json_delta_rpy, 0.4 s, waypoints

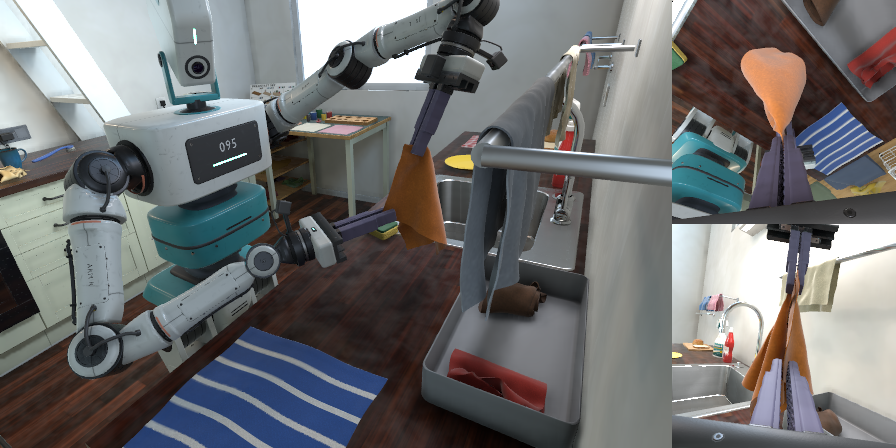R 503 67 1114, 58 80 14, 81 -59 0, 7. L 540 118 1239, -24 -34 -91, 81 -58 0, 3. Base. Camera 823 -566 1444, -52 73 -44, 83 55 -6

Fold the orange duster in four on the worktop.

{"right": {"position": {"x": 0.1, "y": 0.0, "z": 0.0}, "grip": 0.04}, "left": {"position": {"x": -0.1, "y": 0.0, "z": 0.0}, "grip": 0.03}, "base": {"forward": -0.1, "left": -0.1, "turn_left": 0.0}}
